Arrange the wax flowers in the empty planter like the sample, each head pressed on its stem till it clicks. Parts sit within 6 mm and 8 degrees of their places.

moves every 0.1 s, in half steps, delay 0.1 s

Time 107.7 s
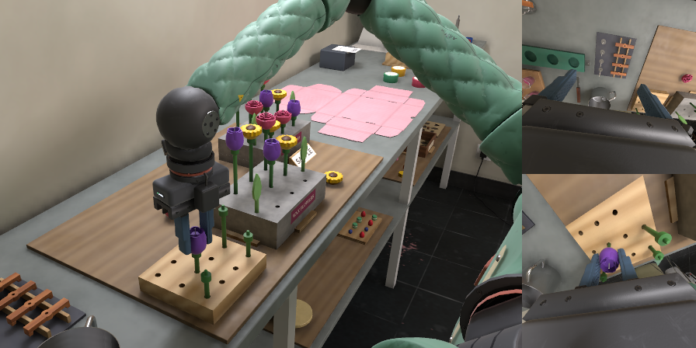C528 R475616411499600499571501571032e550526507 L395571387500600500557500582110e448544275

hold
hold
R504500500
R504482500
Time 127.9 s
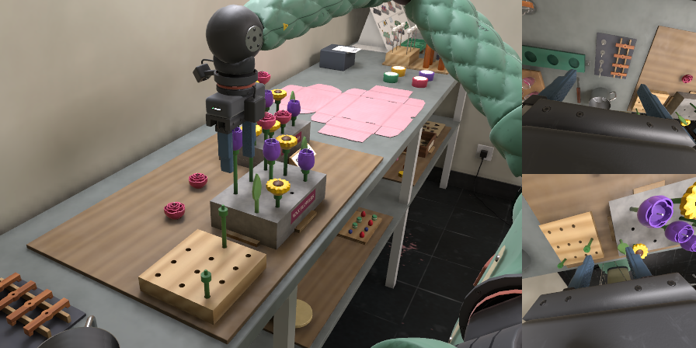C528 R488595441501600500550500587058e579526527 L394572387500600500557500582110e448544275

R421560527e435546493
R427566543e444552498
R432566559
R442562568
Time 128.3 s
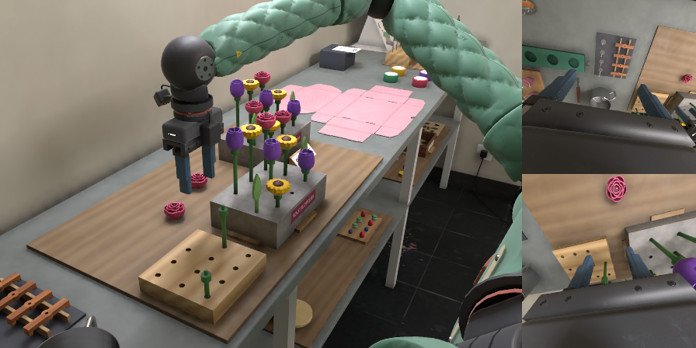C528 R470607445501600500550500587058e567533525 L395571387500600500557500582110e448544275

R453556571
R465546565e485542513
R475536552e488532507
R484522539501500503500
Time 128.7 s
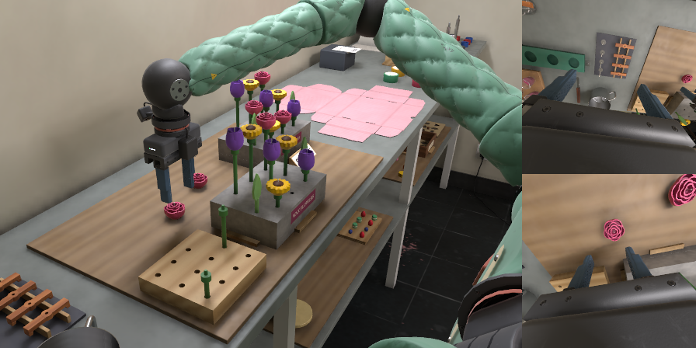C528 R459620458501600499550500587058e563543528 L395572387500600500557500582110e448544275

R493512523
R499506513
R501500503
hold
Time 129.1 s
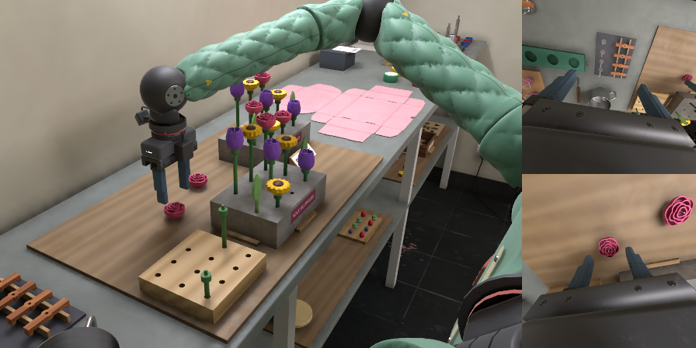C528 R457624464500600500550500587058e563545529 L395571387500600500557500582110e448544275

hold
hold
R503508499
R503522499500502500500
R503538499
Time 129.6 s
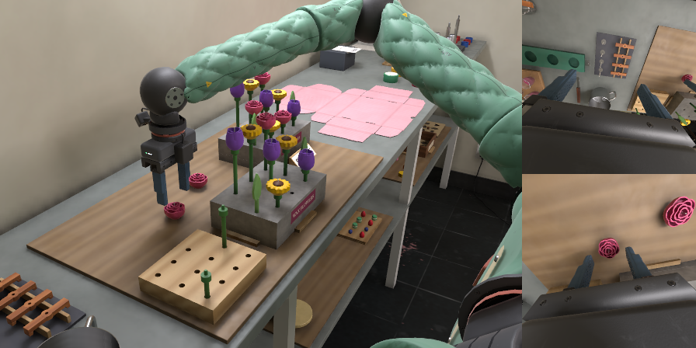C528 R457625464500600500550500587058e563546529 L395571387500600500557500582110e448544275

R500544500
R502536501
R503524499e482516496
hold
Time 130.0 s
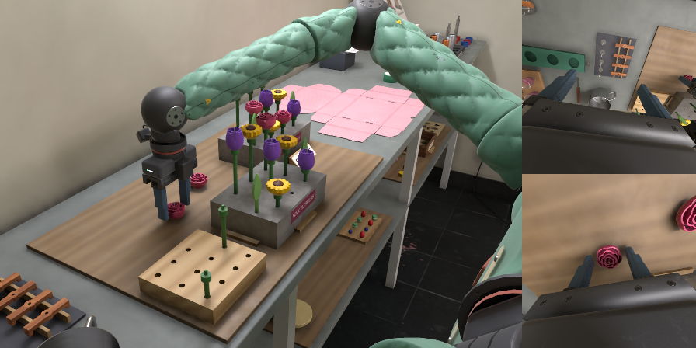C528 R456634464500600500551500586058e561550530 L395572387500600500557500582110e448544275

R503498499
hold
hold
R502498501500500500476
hold
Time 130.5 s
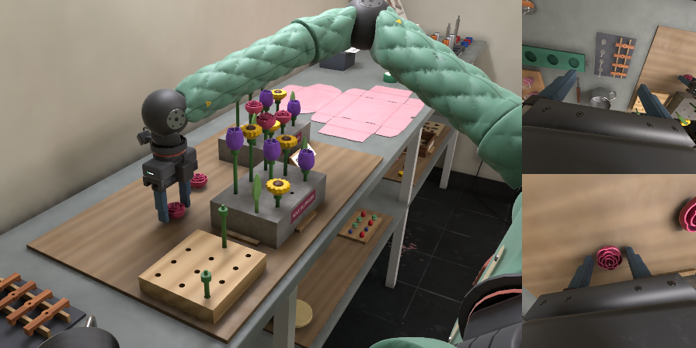C528 R456634464500600500551500586058e561550530 L395572387500600500557500582110e448544275

hold
hold
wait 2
R504494502500500500492
R504480502
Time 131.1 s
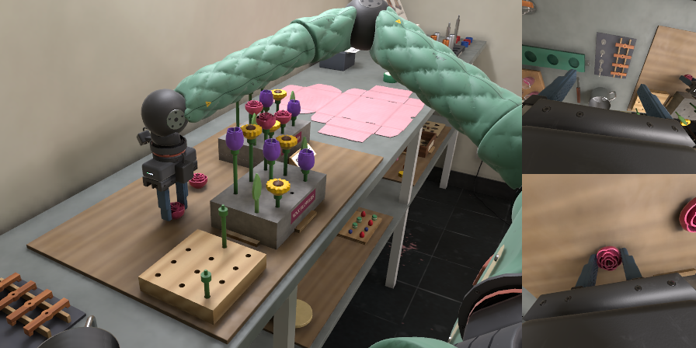C528 R456634464500600500551500586040e561550530 L395571387500600500557500582110e448544275

R503462499
R509432491
R517408482e506464487
R529398467e511456485
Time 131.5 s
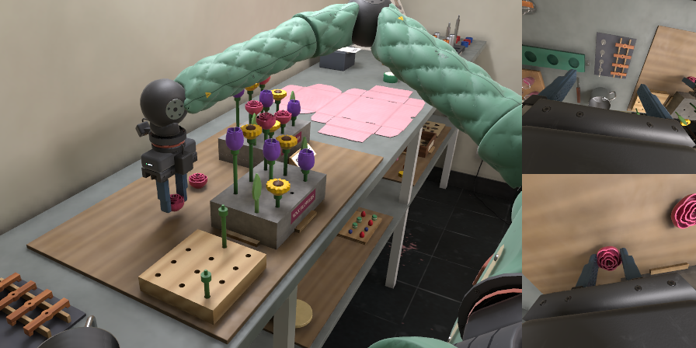C528 R457627463500600500551500586039e562547529 L395572387500600500557500582110e448544275

R539398454e510454483
R549410443e509458482
R555420435e507460481
R561432427e505464480
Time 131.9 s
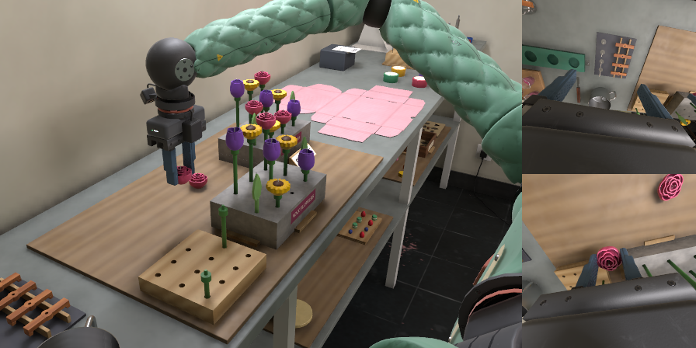C528 R464607454500600500551500586039e567535527 L395571387500600500557500582110e448544275

R565438422e506464478
R564450426e501468478
R562460430e499474479
R549476443e492482483
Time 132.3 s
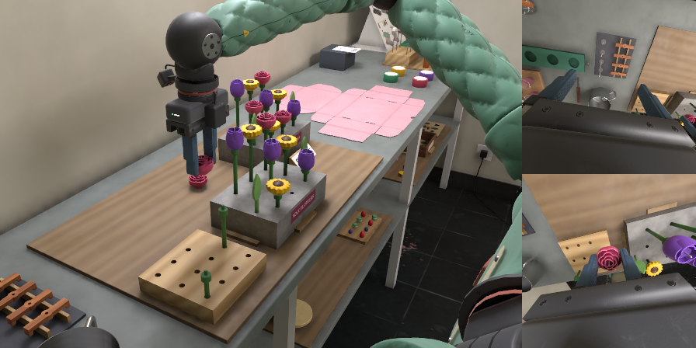C528 R476595439500600500551500586039e571526523 L395572387500600500557500582110e448544275

R537488458
R522492477
R512496488
hold
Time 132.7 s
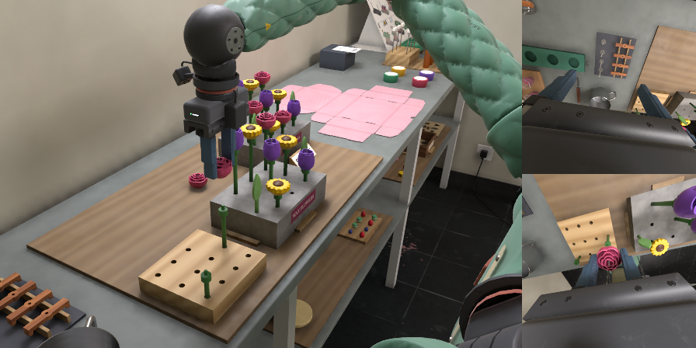C528 R484592430500600500551500586039e571522520 L395572387500600500557500582110e448544275

hold
hold
R505510498500498500500
R506524496
R504542495
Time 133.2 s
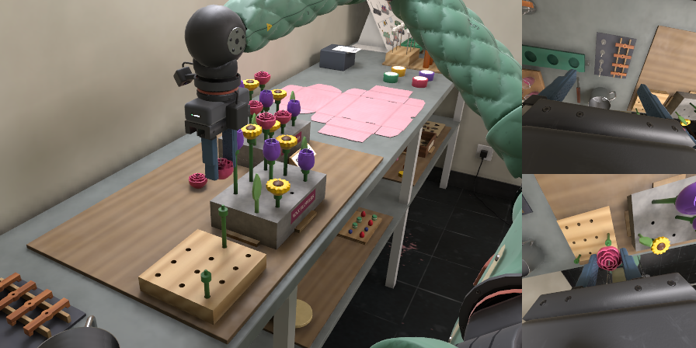C528 R485593429500600500550500587039e570523520 L395571387500600500557500582110e448544275

R504550497e476522500
R505544498
R504530500
R504520502
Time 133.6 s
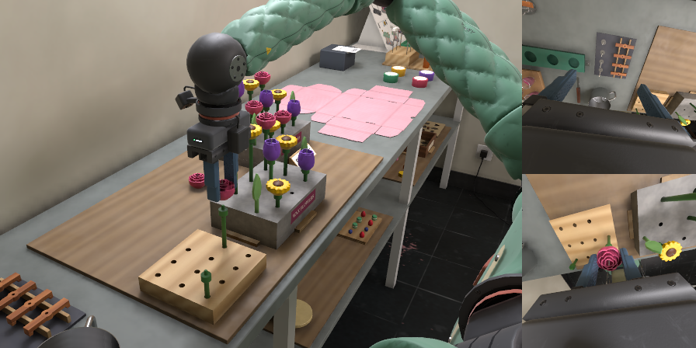C528 R485602428500600500550500587039e568525521 L395572387500600500557500582110e448544275

R502516501
R503514499
R504514500
R504512500
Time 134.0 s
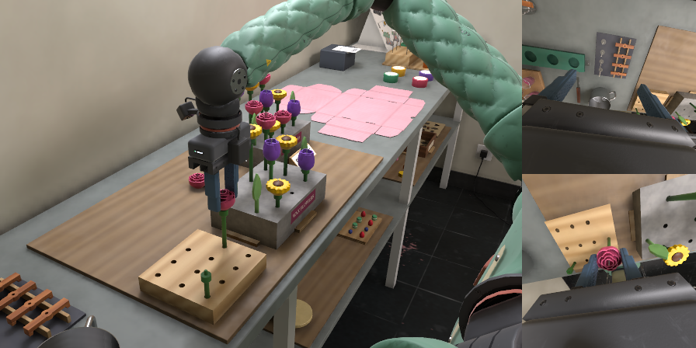C528 R485606428500600500550500587040e567528521 L395571387500600500557500582110e448544275

R504514500
R504514502
hold
hold
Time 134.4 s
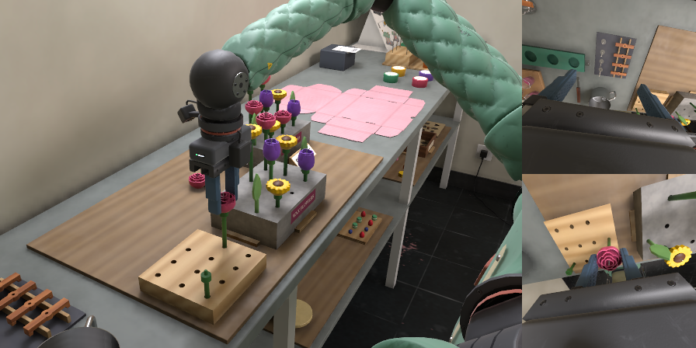C528 R485607428500600500550500587040e567528522 L395571387500600500557500582110e448544275

hold
R504500500
R504482500e496496494
R504450502e504484491
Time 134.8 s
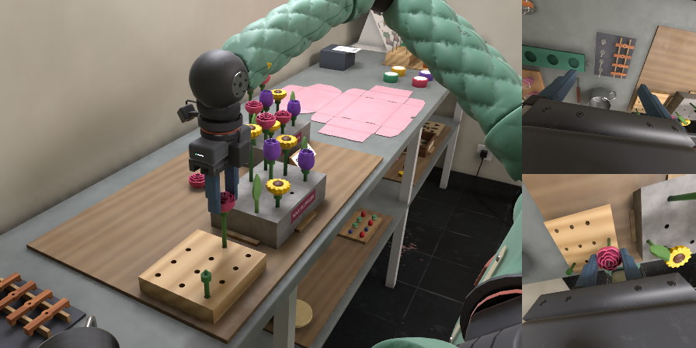C528 R485607428500600500550500587040e567528522 L395572387500600500557500582110e448544276

R502418505500502500500e513476491
R499406522500510500500e521476497
R496406542500518500500e530478503
R496410565500526500500e540480510
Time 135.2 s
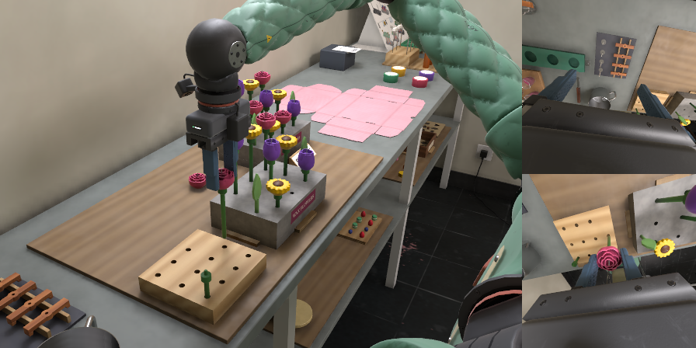C528 R484591431500600500554500584040e574521521 L395571387500600500557500582110e448544275

R503422572500530500500e545486512
R517434577502534501500e552488516
R533450571502536501500e556490517
R547470560502536501500e559494521
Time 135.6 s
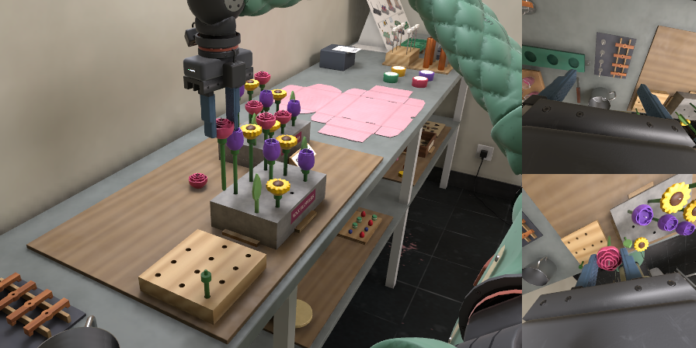C528 R485578444500600500569500573040e583518523 L395572387500600500557500582110e448544275

R556492546500532500500e553502523
R552520535500526500500e542512524
R545540526500520500500e529518523
R529546514e508520517
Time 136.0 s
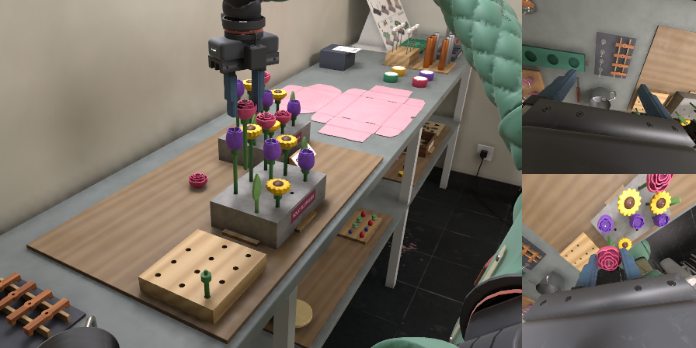C528 R495577455500600500585500553040e599518530 L395571387500600500557500582110e448544275

R517538506500504500500
R506522501500502500500
R504512500
hold
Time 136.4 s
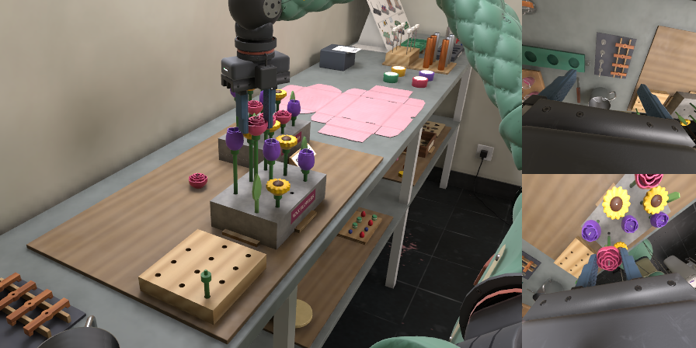C528 R498585457500600500586500550040e600520531 L395572387500600500557500582110e448544275

hold
hold
R504508502
R504522502
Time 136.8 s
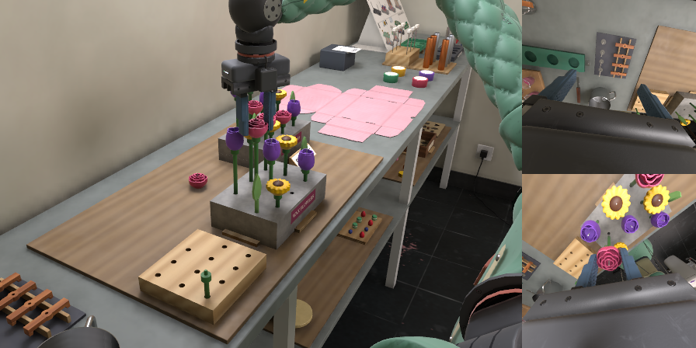C528 R498585457500600500586500550040e600520531 L395571387500600500557500582110e448544275

R502530501
R502530501500502500500e483512503
R504524502
R504518500
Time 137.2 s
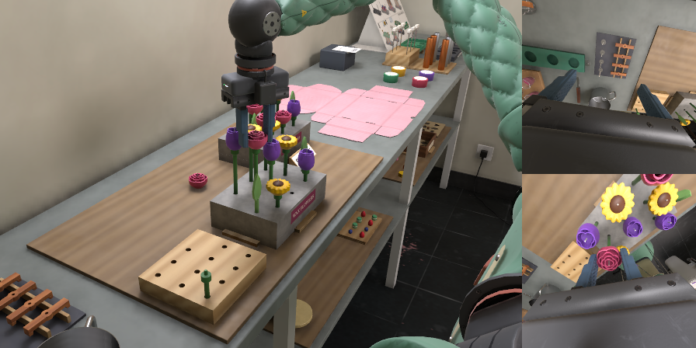C528 R498592457500600500587499550040e598522532 L395572387500600500557500582110e448544275

R503518499
R503524499
R504534500
R504538500e481518507
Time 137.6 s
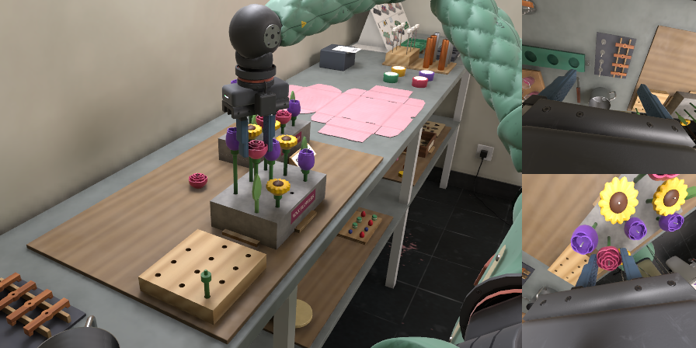C528 R498597456500600500587500550040e597524533 L395571387500600500557500582110e448544275

R504532500e482516505
R503522499e485512504
hold
hold
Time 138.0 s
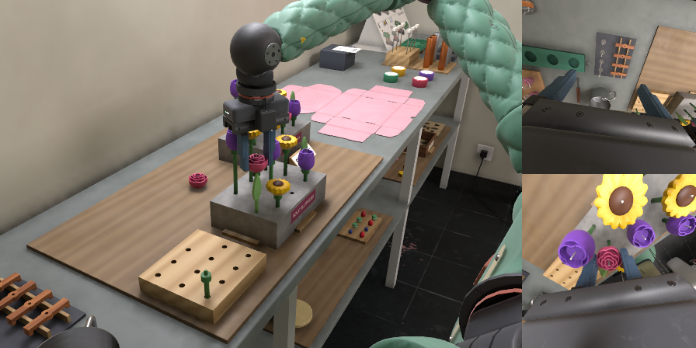C528 R498603456500600500587500550040e596526534 L395572387500600500557500582110e448544275

hold
R504498502498500499510
R502498501498500499507
R503498499
hold
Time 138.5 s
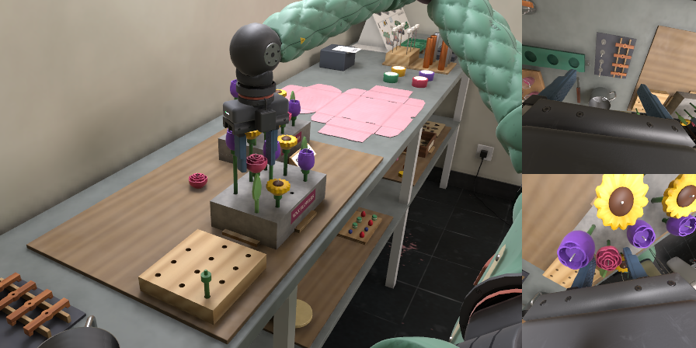C528 R498603457501600500587500550050e596526534 L395571387500600500557500582110e448544275

hold
hold
hold
hold
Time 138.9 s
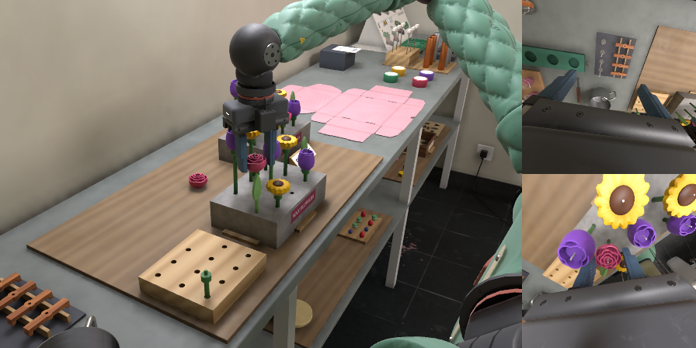C528 R498603456501600500587500550047e596526534 L395571387500600500557500582110e448544275

R504484502
R504466502
R502436501e504482491
R502416501502500501511e509474486
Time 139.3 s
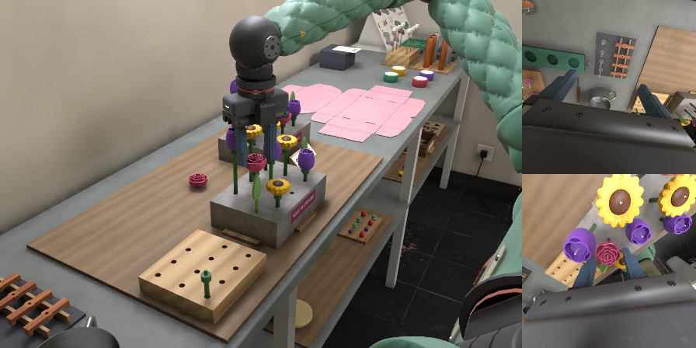C528 R498599457501600500587500550047e596525534 L395572387500600500557500582110e448544275

R501410503e507476486
R497418507500500500500e503484488
R482436525e494494493
R466456544e486504498
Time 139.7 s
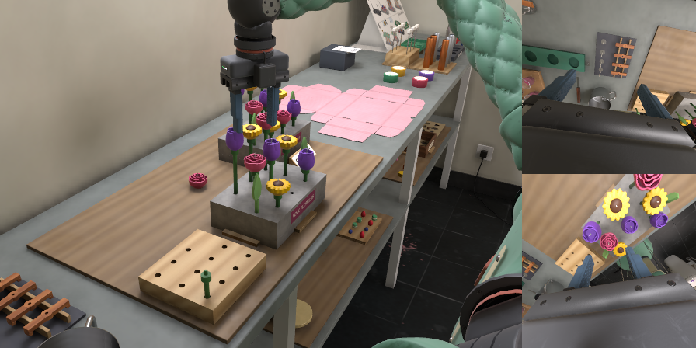C528 R497582457500600500587500550058e600520531 L395571387500600500557500582110e448544275

R450482563e475516506
R440502576e467526509
R438522579e462534511
R439538577e459540512
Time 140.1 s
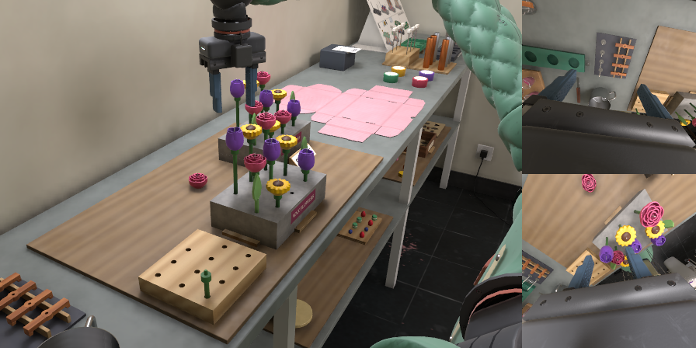C528 R486579471501600500587500550058e598521532 L395572387500600500557500582110e448544275

R443550570e456540513
R447560566e456544513
R451572561e456548513
R459580554e459548512
